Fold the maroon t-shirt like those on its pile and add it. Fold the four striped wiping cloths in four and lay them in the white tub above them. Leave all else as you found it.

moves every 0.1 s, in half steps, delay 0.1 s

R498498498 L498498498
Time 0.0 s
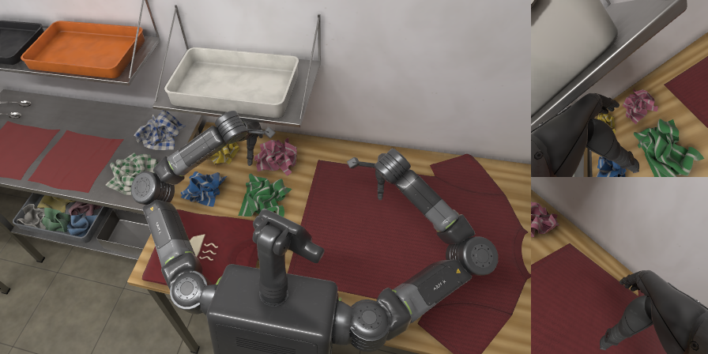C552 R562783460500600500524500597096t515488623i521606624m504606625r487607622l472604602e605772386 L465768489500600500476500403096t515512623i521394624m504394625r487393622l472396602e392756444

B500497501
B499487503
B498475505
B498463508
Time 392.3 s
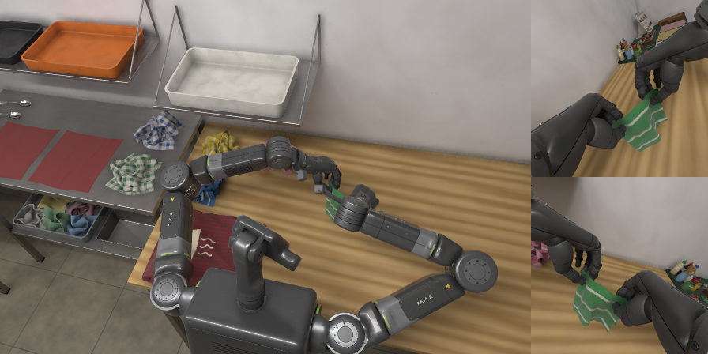C552 R535778436486596524558488580000t517545621i520560625m504559625r488563620l473556610e595754369 L519778453522596483411512456000t516454621i521439625m504440624r488436620l472442610e410754450

R464468503500476500500 L450466489500476500500
R464468505500476500500 L448468489500476500500
R462470507500474500500 L446470489500476500500
R460470509502474500500 L446472491500476500500
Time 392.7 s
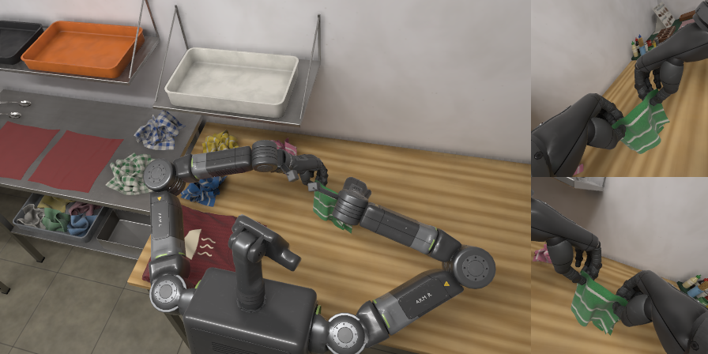C552 R528772437482596521544488589000t517545621i520560625m504559625r488563620l473556610e593752371 L510772451525596487419513442000t516454621i521439625m504440624r488436620l472442610e401747447

R456472509502476500500 L444472493500476502500
R454472511500476500500 L442472495500476502500
R450472513500476500500 L438472495500476500500
R448472515500476500500 L436472495500476500500
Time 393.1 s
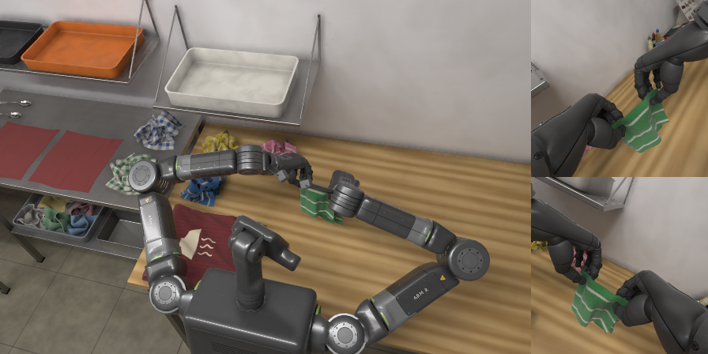C552 R519767440479596518528488595000t517545621i520560625m504559625r488563620l473556610e590750376 L499767450527596491430513429000t516454621i521439625m504440624r488436620l472442610e392743444

R444474515500476500500e478484532 L434474497500476500500e452480475
R444476515500476500500 L436476497500478500500
R452480513500480500500 L444480497498480500500
R464486511502486500500 L458486497498486502500
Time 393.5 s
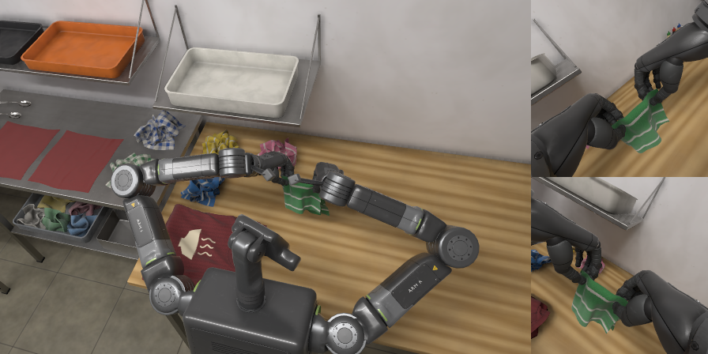C552 R508763443477596515513488598000t517545621i520560625m504559625r488563620l473556610e585747383 L487763450528596495442513419000t516454621i521440625m504440624r488436620l472442610e382741439

R480492506502492500500 L478490498500492502500
hold
L500496498
hold
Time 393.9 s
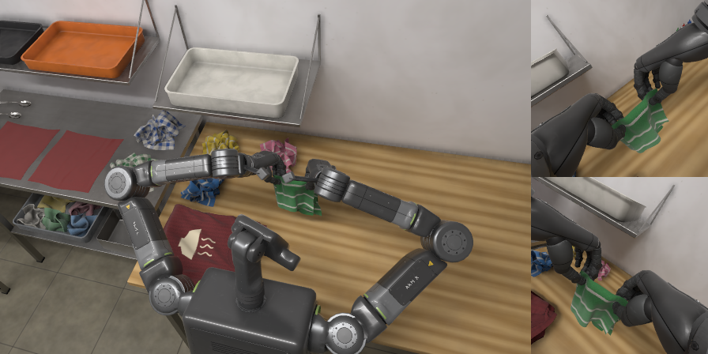C552 R506762444476596514509487599000t517545621i520560625m504559625r488563620l473556610e584747385 L484762450528596496445512417000t516454621i521440625m504440624r488436620l472442610e380740438

hold
hold
hold
L500498500
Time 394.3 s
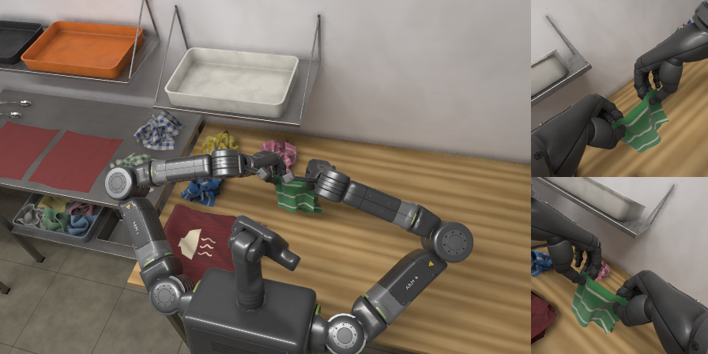C552 R506762444476596515509487599000t517545621i520560625m504559625r488563620l473556610e584747385 L484762450528596496445512417000t516454621i521440625m504440624r488436620l472442610e381740438

R502498498
hold
hold
hold
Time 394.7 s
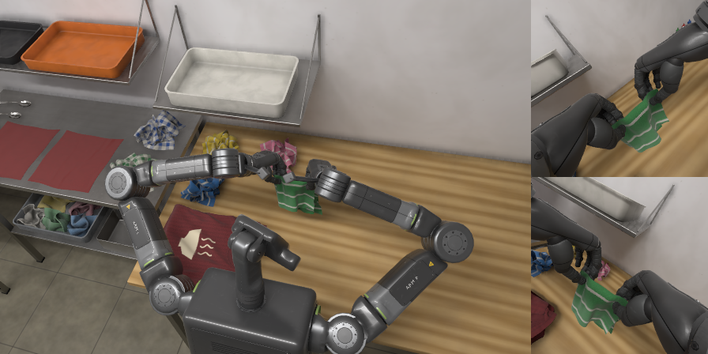C552 R506762444476596515509487599000t517545621i520560625m504559625r488563620l473556610e584747384 L484762450528596496445512417000t516454621i521440625m504440624r488436620l472442610e381740438

hold
hold
hold
hold
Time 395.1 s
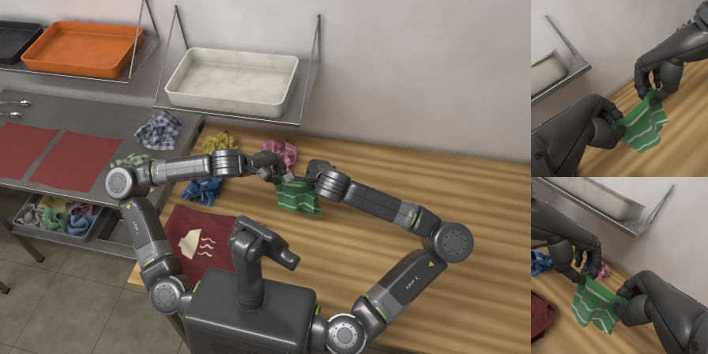C552 R506762444476596515509487599000t517545621i520560625m504559625r488563620l473556610e584747384 L484762450528596496445512418000t516454621i521440625m504440624r488436620l472442610e381740438

hold
hold
hold
hold
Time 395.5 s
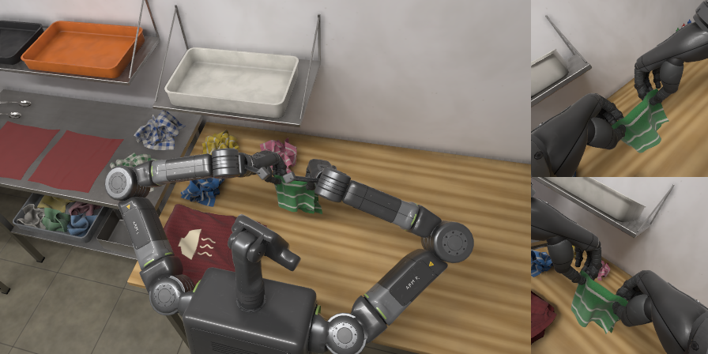C552 R506762444476596515509487599000t517545621i520560625m504559625r488563620l473556610e584747384 L484762450528596496445512418000t516454621i521440625m504440624r488436620l472442610e381740438

R498490496e498500502 L498490496e502500502
R498478494e496496504 L498480496e504500504
R498466494e494488502 L498468494e504492502
R500460494e494480498 L498460494502500500500e506488502
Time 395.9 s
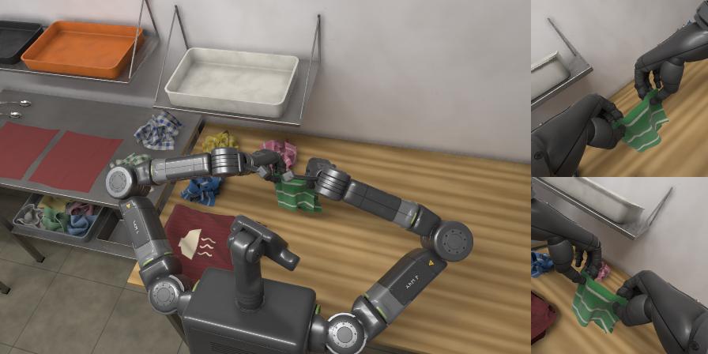C552 R506758443476596515509487599000t517545621i520560625m504559625r488563620l473556610e583746385 L484758450528596496445512417000t516454621i521440625m504440624r488436620l472442610e381739439

R500452496502500500500e492470494 L498450496e504474496
R500444496e490466494 L498446496e506470494
R500440498e488464496 L498442498e508468494
R500444498e488462494 L500444500e506466492
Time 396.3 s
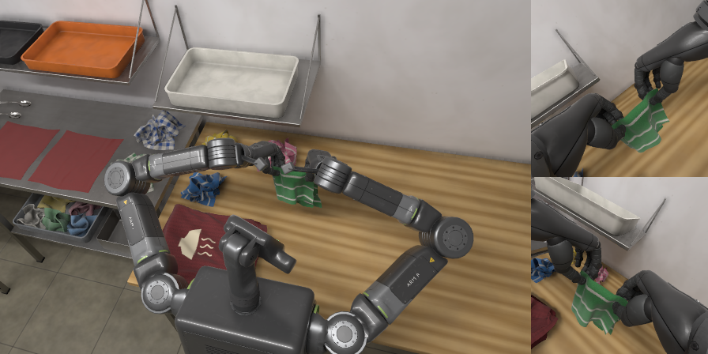C552 R506748443476596515509486599000t517545621i520560625m504559625r488563620l473556610e581739384 L484748449528596497445513418000t516454621i521439625m504440624r488436620l472442610e383734438

R500448500e490460492 L500446500e504462490
R500454498e492462492 L500452498e502464492
R500454498e492464492 L498454498e502468492
R500452498e492462492 L498454498e502466492
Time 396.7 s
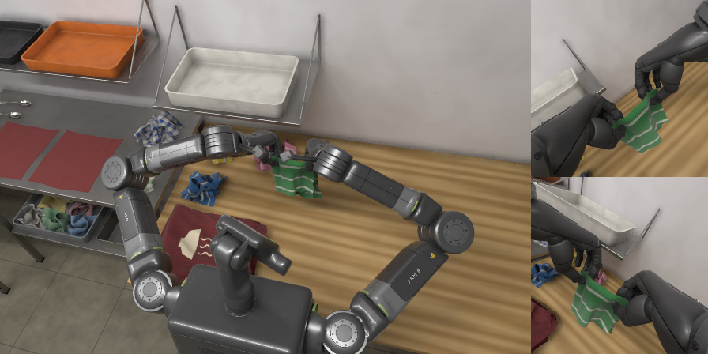C552 R506738443476596515509487599000t517545621i520560625m504559625r488563620l473556610e579731382 L484738449528596497445513418000t516454621i521440625m504440624r488436620l472442610e384726436

R500450498e492458492 L498450500e502460492
R500450498e492458492 L500450498e502460492
R500450500e492458494 L500450500e502460492
R500450500e492460496 L500450500e504464494
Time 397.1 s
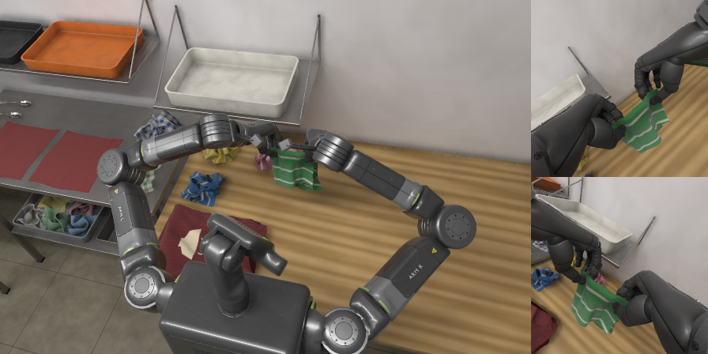C552 R506728443476596515509487599000t517545621i520560625m504559625r488563620l473556610e578723381 L484729449528596497445513418000t516454621i521440625m504440624r488436620l472442610e384718434

R500454500e492462496 L500454500e502466494
R500460498e494466496 L498460498e502468496
R500460498500500500500e496466496 L498460498e502466496
R500452498e494462498 L500452498e504464496
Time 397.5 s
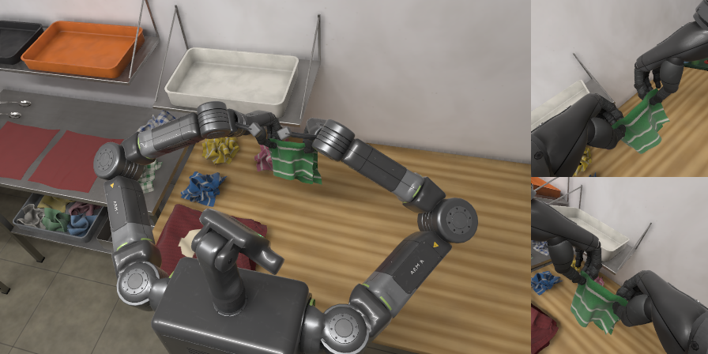C552 R506720443476596515509487599000t517545621i520560625m504559625r488563620l473556610e577716380 L484720450528596497445513418000t516454621i521440625m504440624r488436620l472442610e385712433

R500448498e492458498 L500448500e504462496
R500456498e494464498 L500456500498500500500e504466498
R500456500e494464500 L498456500e504466498
R500452500498500500500e494464502 L498454498e504466498
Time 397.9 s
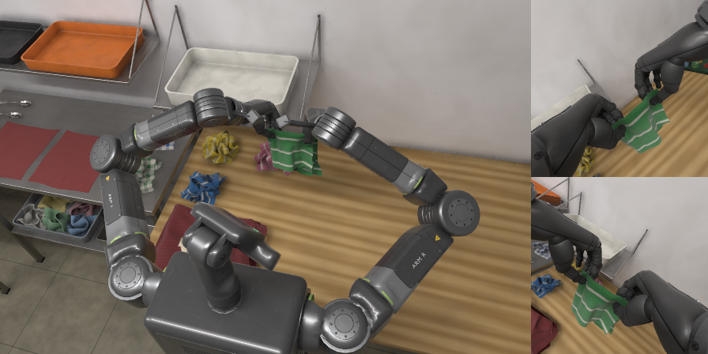C552 R506711443476596515509487599000t517545621i520560625m504559625r488563620l473556610e575708379 L484711450528596496445512418000t516454621i521440625m504440624r488436620l472442610e386704432

R500454500e494464502 L500454498e506468500
R500456498e494468502 L500456498e508468502
R500458498e496470502 L500458500e506470502
R500464498e498474502 L498464500e504476502
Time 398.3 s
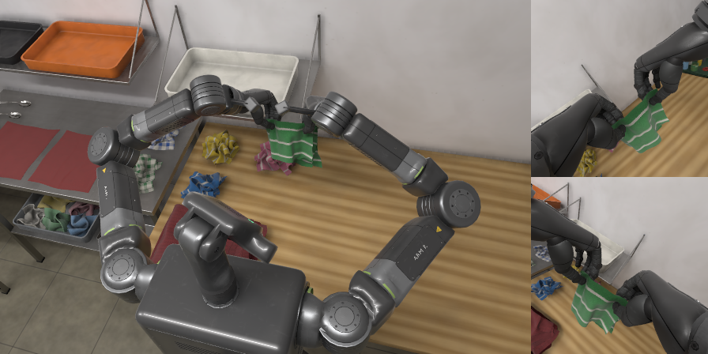C552 R506703444476596514509488599000t517545621i520560625m504559625r488563620l473556610e574701380 L484703450528596496445512417000t516454621i521440625m504440624r488436620l472442610e388698432

R500474498e496482504 L498474498e504486502
R500484498e494496506 L498484498e510502504
Re496508506
hold
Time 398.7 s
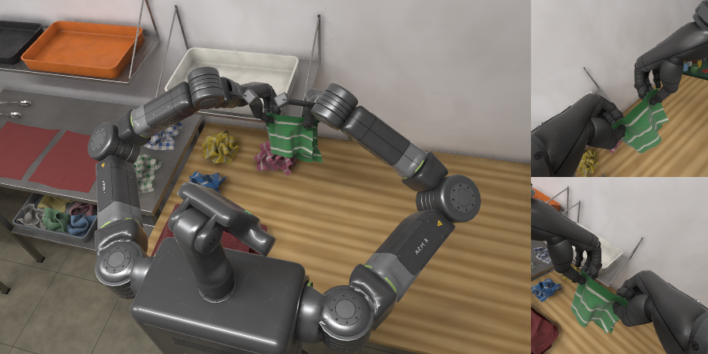C552 R506700444476596514509488599000t517545621i520560625m504559625r488563620l473556610e573700381 L484700450528596496445512417000t516454621i521440625m504440624r488436620l472442610e389697433

hold
hold
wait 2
B504506500
B511518502
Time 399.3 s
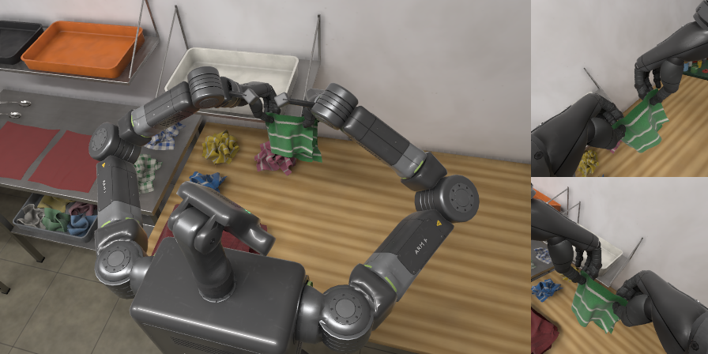C552 R506699444476596514509488599000t517545621i520560625m504559625r488563620l473556610e573700382 L484699450528596496445512417000t516454621i521440625m504440624r488436620l472442610e388697434

B519531503
B526541504
B530547504
B531549505
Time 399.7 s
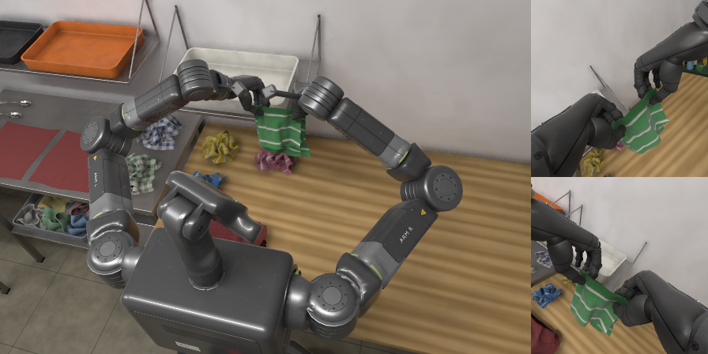C552 R494699456476596514508487599000t517545621i520560625m504559625r488563620l473556610e558700398 L472699462527596496446512417000t516454621i521440625m504440624r488436620l472442610e373697447

B528545504
B524538503
B517526502
B509513502
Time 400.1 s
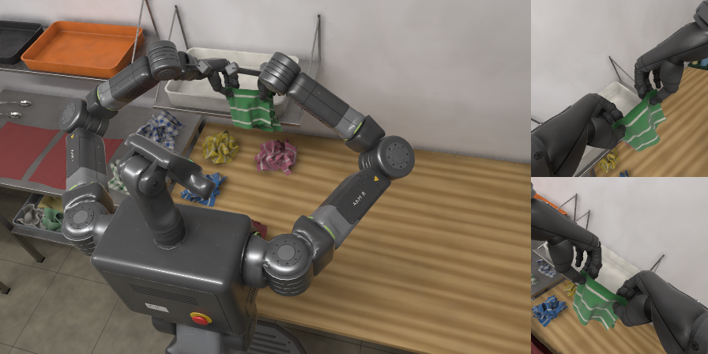C552 R476700475476596513507488599000t517545621i520560625m504559625r488563620l473556610e546700413 L454700481528596496447512416000t516454621i521440625m504440624r488436620l472442610e360696461

hold
hold
hold
hold
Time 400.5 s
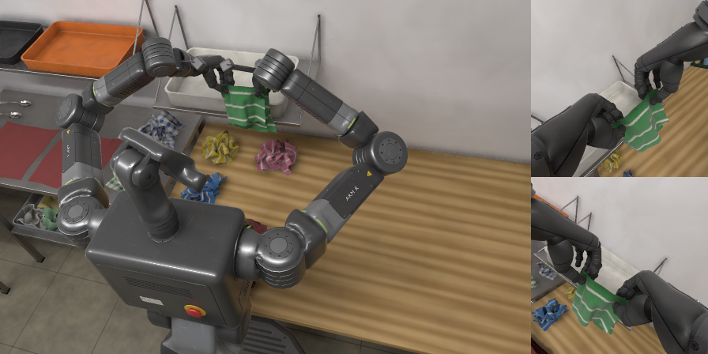C552 R477699474475596514507488599000t517545621i520560625m504559625r488563620l473556610e545700413 L455699480527596497446512416000t516454621i521440625m504440624r488436620l472442610e360696462

hold
hold
hold
hold
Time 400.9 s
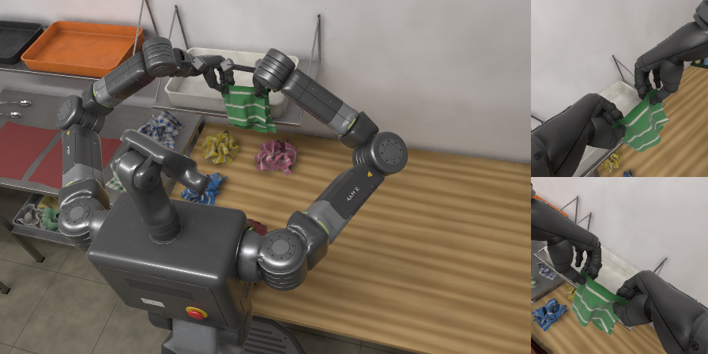C552 R476699476476596513507488599000t517545621i520560625m504559625r488563620l473556610e545700414 L454700482528596496447512416000t516454621i521440625m504440624r488436620l472442610e359697462

hold
hold
R500498498
hold
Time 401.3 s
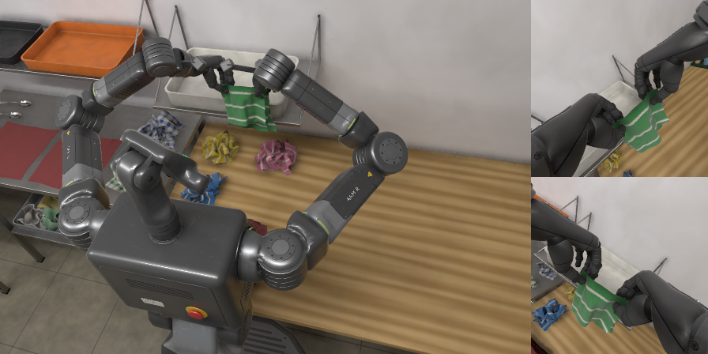C552 R476699475475596514507488599000t517545621i520560625m504559625r488563620l473556610e545700414 L454699481528596496447512416000t516454621i521440625m504440624r488436620l472442610e359697462

hold
hold
hold
hold
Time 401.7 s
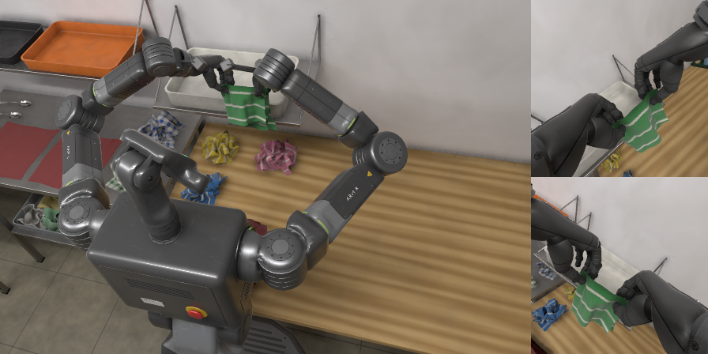C552 R476699475476596514507488599000t517545621i520560625m504559625r488563620l473556610e545700414 L454699481528596496447512416000t516454621i521440625m504440624r488436620l472442610e359697462

R494498504 L490498504
R486498512 L482498514500498500500
R478498522498502498500 L472500528500496502500
R476500530498504498500 L465500536
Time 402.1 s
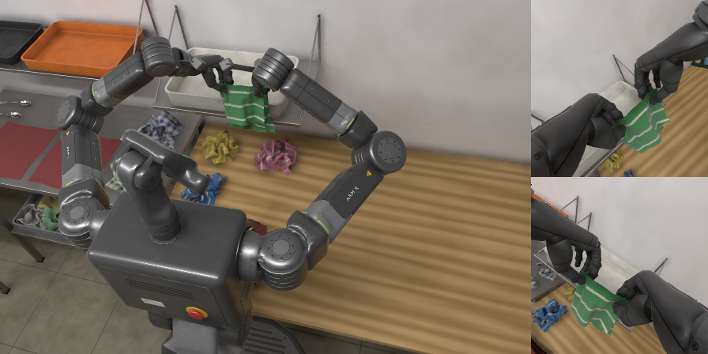C552 R474699477476596513507488599000t517545621i520560625m504559625r488563620l473556610e542699416 L452699483528596497447512416000t516454621i521439625m504440624r488436620l472442610e357697461

R481500536498504498500 L467500540498496502500
R489500538498504500500 L477500542498496502500
R499500540 L489502544500496502500
R507502542 L497502546
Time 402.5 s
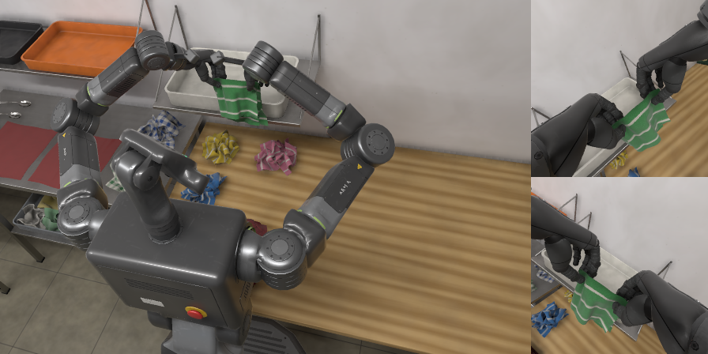C552 R470700484476596512509490599000t518545621i520560625m504559625r488563620l473556610e537698420 L447700491527596496449511415000t517454621i522439625m504440624r488436620l472442610e356698461

R511502546 L503504548
R513504548 L503504552
R513504548 L505506552
R515506548 L505506550
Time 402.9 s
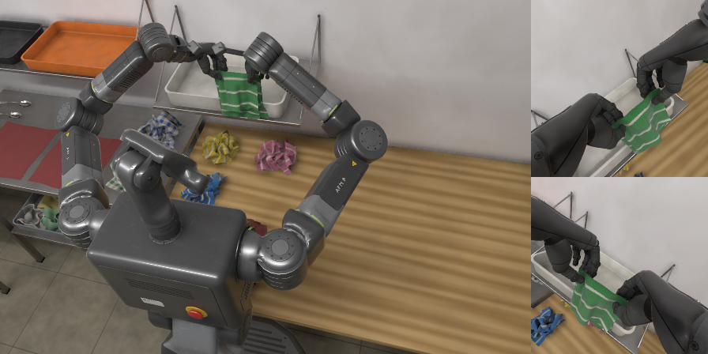C552 R471701494476596512509490599000t518545621i520560625m504559625r488563620l473556610e534699423 L449701500526596496449511415000t517454621i522439625m504440624r488436620l472442610e359699462

R515508546500502498500 L505510548500498502500
R515512544 L505512548
R515516544 L507516546
R517518544498502500500 L507518546500500500500
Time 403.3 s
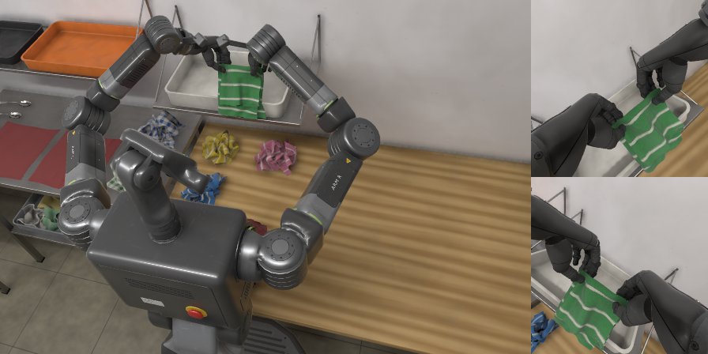C552 R473703503477597511509491599000t518545621i520560625m504559625r488563620l473556610e530699425 L450703509526597496449510414000t517454621i522439625m504440624r488436620l472442610e364699463

R517520542 L507520544498500502500
R515520540498500500500 L505522544
R515524540498500500500 L505526542498498502500e524498504
R517526538 L507528542498498502500
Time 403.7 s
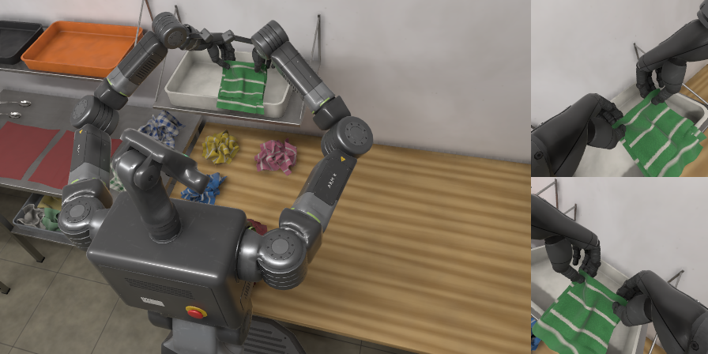C552 R475708512477597510509492599000t518545621i520560625m504559625r488563620l473556610e526700427 L453708518525597494449508415000t517454621i522439625m504440624r488436620l472442610e369700464

R515530536498502500500 L507528540498498502500
R516532534498502500500 L505532538
R516534532496502500500 L506534534498498502500
R514534528 L504536530
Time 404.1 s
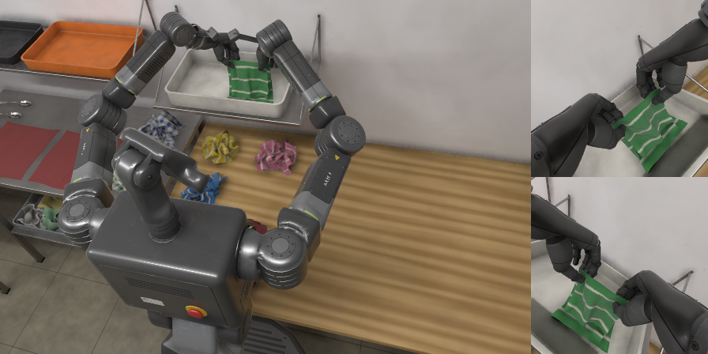C552 R477714519476597508509494599000t518545621i520560625m504559625r488563620l473556610e522702429 L455714526524597492449506414000t517454621i522439625m504440624r488436620l472442610e374701464

R514538524498500500500 L504538528498500504500
R512540522498500500500 L502540526
R514542522 L502542524498498502500
R512544518498502500500 L502544520498498502500
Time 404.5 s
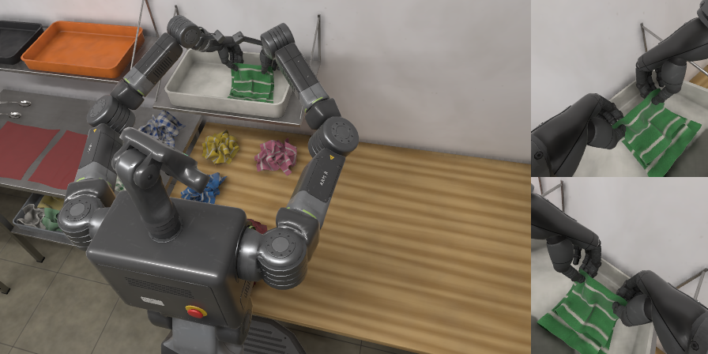C552 R479721525476597506509497600000t518545621i520560625m504559625r488563620l473556610e519705431 L456721531523597491449504414000t517454621i522439625m504440624r488436620l472442610e378704465

R510538512 L500538516
R508528508498502500500 L498530510
R508514502 L496516504
R506506498
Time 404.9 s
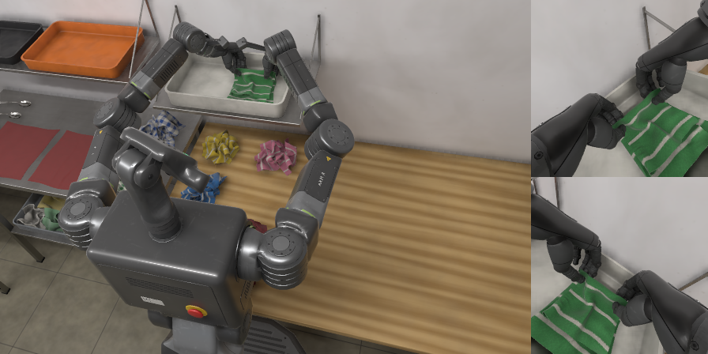C552 R479728528476597504510498600000t518545621i520560625m504559625r488563620l473556610e518707431 L457728534522597489449502414000t517454621i522439625m504440624r488436620l472442610e380706465

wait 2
L496500500
hold
Rt499507497i500491497m500496499 Lt500492497i499510497m501503499
R506500498t499504499i500492498m500497499r499501501 L496500500t500495498i499508497r500499501
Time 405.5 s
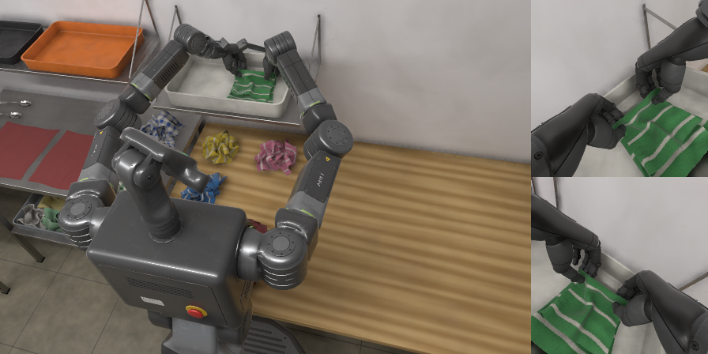C552 R479729528476597504510498600000t518545621i521560625m504559625r488563620l473556610e518707431 L457729534522597490449503414000t517454621i522439625m504440624r488436621l472442610e380706465

R506500500t498503499i500493498l500501500 L496500502t500496499i499508498m500502500r500500501
Rt498498501i500496499m500499500r500499501l500503500 L498500504t499502501i499505499m500501500r500501501l500498500
R504498502t497490502i500502500m500503500l500506500 Lt498511503i499500500m500498501l500495500
R504498502t498488502i500503500m500504500l500506500 L500498502t498513503i500499500r499502500l500494500
R502496502t498487502i500506500m500506500r500501500l500506500 L500498502t498515502i500496500m500496501r499499500l500494500
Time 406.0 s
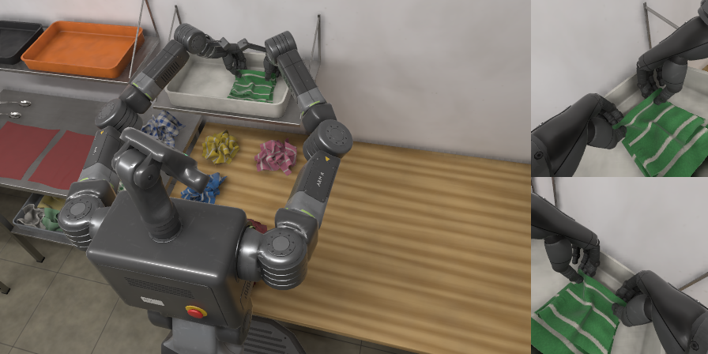C552 R480729528476597504510498599005t516539623i521559625m504559625r488563622l473560610e517707432 L457729535522597490449502414006t516460623i521440625m504440625r488436622l472439610e381706465

R502496502t499492501i500504500l500505500 L502498502500500500500t499508501m500497500
Rt500495500i500504500m500504500r500503500l500505500 L502498502t500505500i500496500m500496500r500497500l500497500
R500498500 L502496500l500497500
R502494502 L502492502
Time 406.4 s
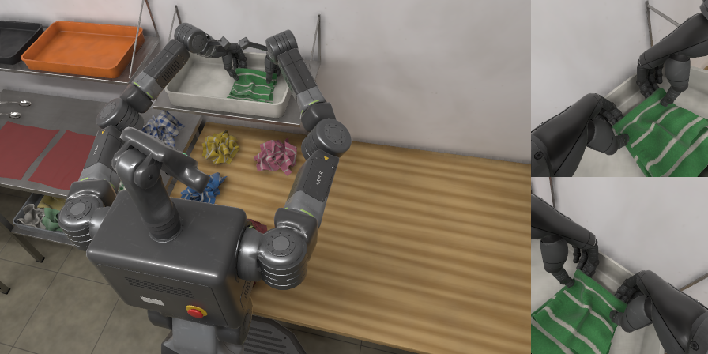C552 R481729529476597504510498599021t515529624i521565625m504565625r488565622l473567610e516707432 L457729536522597489449502414021t515471625i521436625m504436625r487435622l472433610e383706465

R504488504 L500488504
R506482504 L500482504
R504478504 L498478504
R502472502 L500472504
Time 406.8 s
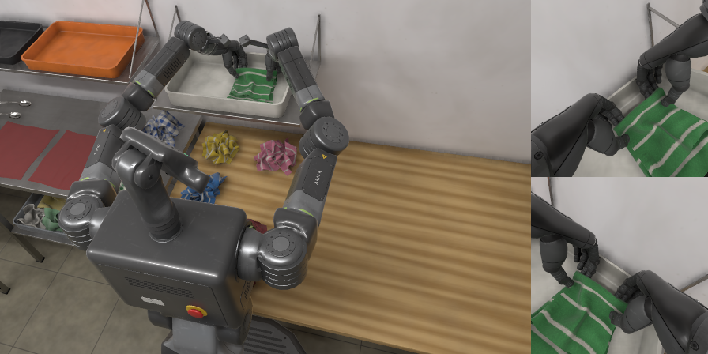C552 R482727531476597504510498599022t515528624i521566625m504566625r488566622l473568610e514704432 L457727537522597490449502414023t515472624i521434626m504434626r487434622l472432610e385704465

R500468502 L500470504
R502464500 L502464500
R502458496 L500458496
R498452490 L498450490
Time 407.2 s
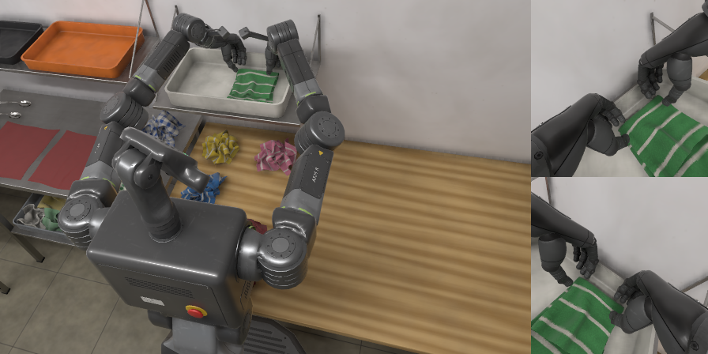C552 R482721532476597504510498599023t515528624i521566625m504566625r488566622l473568610e512700433 L457721539522597489449502414023t515472624i521434626m504434626r487434622l472432610e388699464

R496442484e494462498 L496444484
R496448476500498500500t500499500m500501500r500501500l500501500 L492448476t500501500i500499500m500499500r500499500
R498462468502498500500 L488462470e476486500
R497472454502496500500t500498500i500502500m500502500r500502500l500502500 L483472460502500498500t500502500i500498500m500498500r500498500l500499500
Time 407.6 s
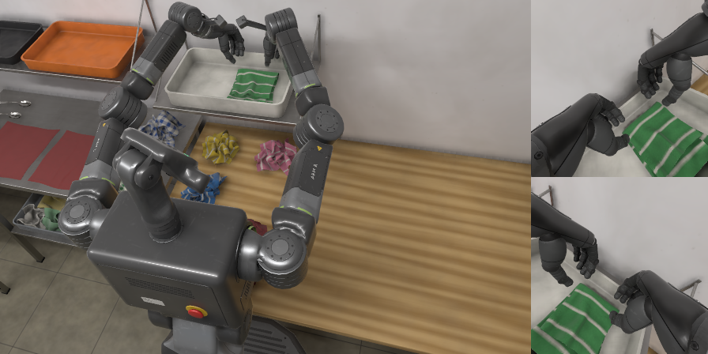C552 R481712529476597504509498600023t515528624i521566625m504566625r488566622l473568610e514695432 L456712536522597490449502414023t515472624i521434626m504434626r487433622l472432610e385695464

R499474440504496500500 L475472448504500498500i500499500r500499500
R497468428504494500500t500498500i500502500m500502500r500502500l500502500 L469470438504500498500t500502500i500498500m500498500r500498500l500498500
R497466424504494500500 L467466434504500498500
R497466424504492500500t500498500i500502500m500502500r500502500l500502500 L465466431502500498500t500502500i500498500m500498500r500498500l500497500
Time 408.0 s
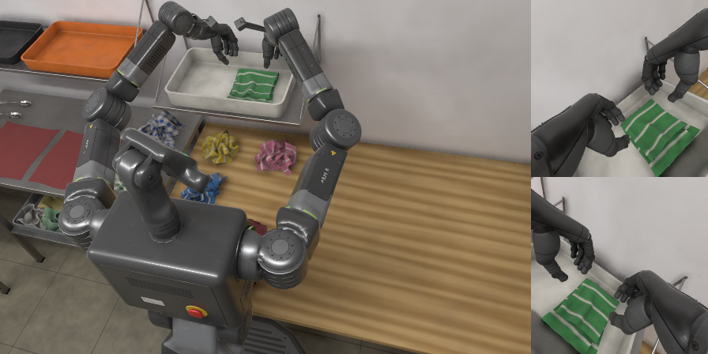C552 R481706518476597506506495600027t515526624i521568625m504568625r488568622l473570610e526697427 L451706526523597493450505414027t515474624i521432626m504432626r487432622l472430610e371697464

R497466424504492500500 L467466432502502496500
R499470432504494500500l500502500 L471468440502502498500i500499500r500499500
R499474446502496500500 L477476454502500498500
R498484466502496500500 L486482470e476490494
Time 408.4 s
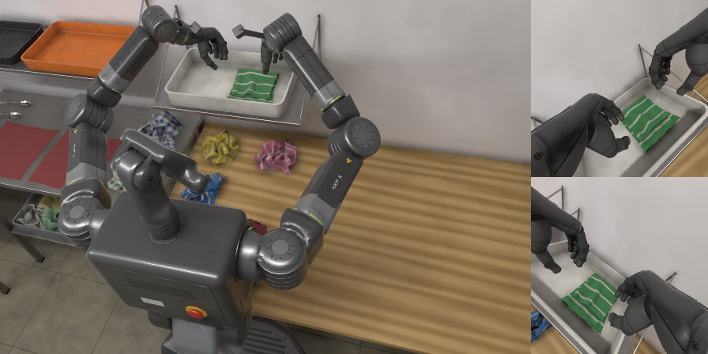C552 R480700504476597509502492600030t515525624i521569625m504570625r488570622l472572610e534698423 L445700514525597495449508414030t514475624i521431626m504430626r487430622l472428610e362697462

R498490484 L494492484e486492496
L498496494e500494500
hold
hold
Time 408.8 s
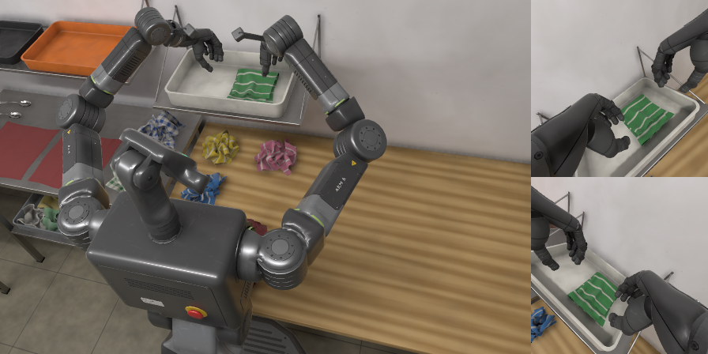C552 R480699501476597509501491600030t515524624i521569625m504570625r488570622l472573610e535698422 L444699511525597495450508414030t514476624i521430626m504430626r487430622l472428610e360696462

hold
R500498496
L500496496
L500496496
